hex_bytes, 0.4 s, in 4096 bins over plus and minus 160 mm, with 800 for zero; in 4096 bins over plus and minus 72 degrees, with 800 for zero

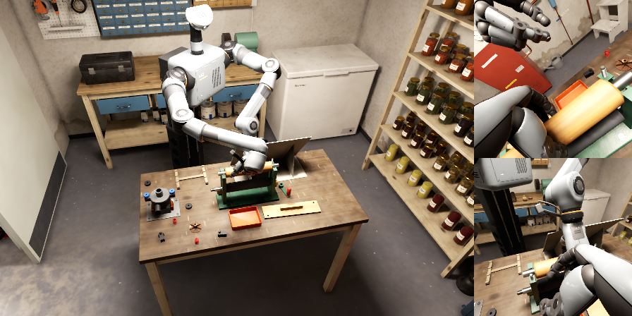R -1 964 994, -55 83 11, 40 14 91, 19, tips 17 22 123, 26 71 125, 6 44 75, -13 40 66. L 68 1064 1122, -1 99 15, -21 -15 97, 42, tips 17 -17 123, 26 -76 125, 6 -76 124, -15 -76 121. Base. Camera 1288, 1 66 75, 100 -1 0

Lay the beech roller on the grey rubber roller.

800800800800800800CC68008008008008008008008008008008008008057BA9ED800800800B6A800800800800800800800800800800800800800800800
